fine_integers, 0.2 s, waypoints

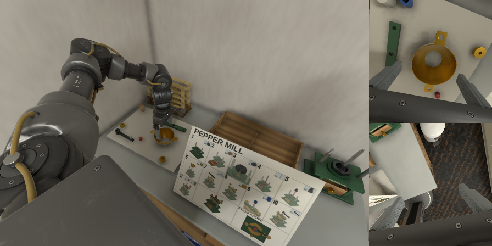R 516 -366 1166, 0 0 -100, 0 -100 0, 110. L 476 518 918, -1 2 -100, -95 -30 0, 110. Base. Head 42 44. Camera 111 56 1520, 53 48 -70, 67 -74 0
51560,-36590,116555,31415,-4,-10,11000,47579,51754,91845,-25168,18532,315,10962,0,0,0,7332,7684

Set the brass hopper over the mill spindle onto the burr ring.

51591,-36657,116502,31417,-5,-10,11000,46801,51615,90925,-25592,18164,81,10962,-3,0,-1,7327,7684
